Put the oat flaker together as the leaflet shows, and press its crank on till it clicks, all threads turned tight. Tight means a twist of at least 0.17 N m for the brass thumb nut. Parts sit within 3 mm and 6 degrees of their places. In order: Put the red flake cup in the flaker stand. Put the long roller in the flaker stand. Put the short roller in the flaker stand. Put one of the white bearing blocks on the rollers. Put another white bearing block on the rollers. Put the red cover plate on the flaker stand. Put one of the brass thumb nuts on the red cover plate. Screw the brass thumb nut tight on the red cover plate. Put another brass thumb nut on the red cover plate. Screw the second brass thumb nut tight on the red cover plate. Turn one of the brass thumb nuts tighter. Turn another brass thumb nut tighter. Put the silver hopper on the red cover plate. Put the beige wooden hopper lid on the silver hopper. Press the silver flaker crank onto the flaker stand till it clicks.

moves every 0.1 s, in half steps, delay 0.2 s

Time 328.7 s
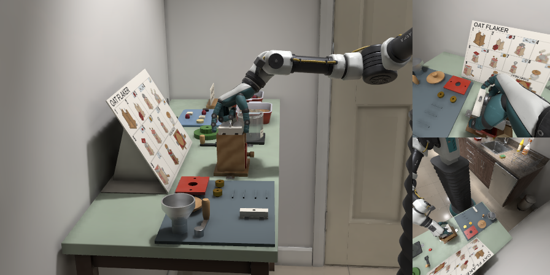C519 R514618617494587452401500513052t515501625i515592625m506543570r490541560l478540555e622577627

Rm500501503r500500502l501500502
Rr500500502
Rr500500502
Rr500500502l500500502
R501482498r500499501
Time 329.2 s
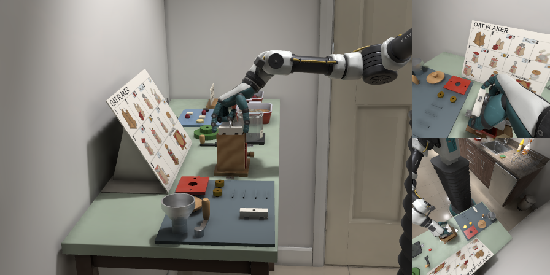C519 R514618617494587452401500513052t515501625i515592625m506544574r490541565l479539558e622577627

R503454500r500499501
R504428495t500497500i500503500
R506414487497498500500
R509434460496496499500
R511478424491494498500
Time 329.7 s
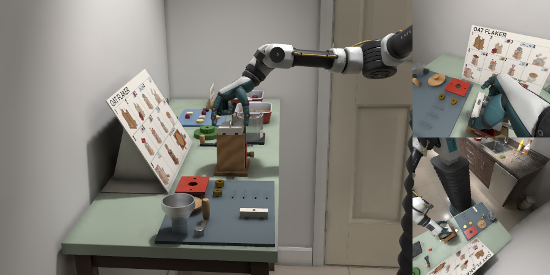C519 R515609617493588452401500513054t515500625i515594625m506544574r490540566l478539560e623570631

R513518394489494498500
R515536386487494499500
R516540384489496501500
R517540387489496501500
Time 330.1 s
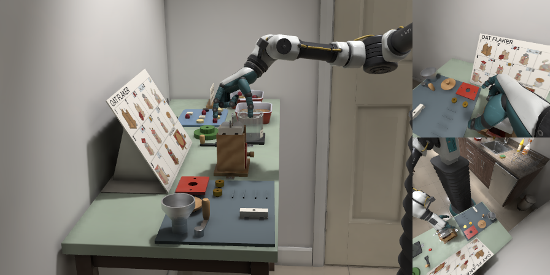C519 R516605604496585448401501510056t515498624i515595625m506544574r490540566l478539560e623573630

R518540388489498501500
R518540388487500502500
R521544388487500502500
R520546390487502502500
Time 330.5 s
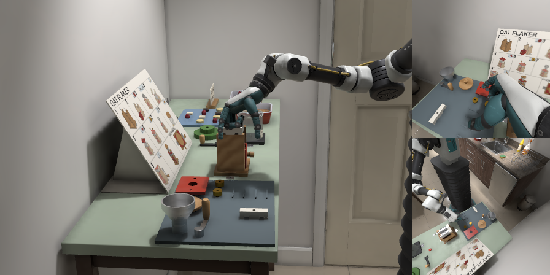C519 R520614580497580440400502508056t515498624i515595625m506544574r490540566l478539560e626593613

R520548392487502502500
R518550394487504502500
R517546408487504502500
R514538430492504501500
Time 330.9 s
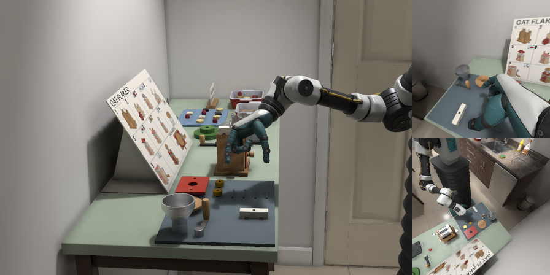C519 R523624558495574433400501509056t515498624i515595625m506544574r490540566l478539560e630608591

R510526455494504500500
R506512478
hold
hold
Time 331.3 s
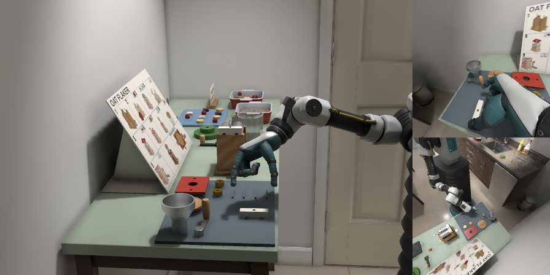C519 R525631545492570429401501512056t515498624i515595625m506544574r490540566l478539560e633612578

hold
hold
R499522492
R496546486
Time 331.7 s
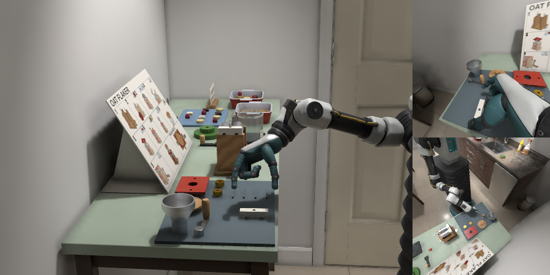C519 R526631545492570429401500512056t515498624i515595625m506544574r490540566l478539560e633612578

R498564485
R498562487
R499554492
R500540497
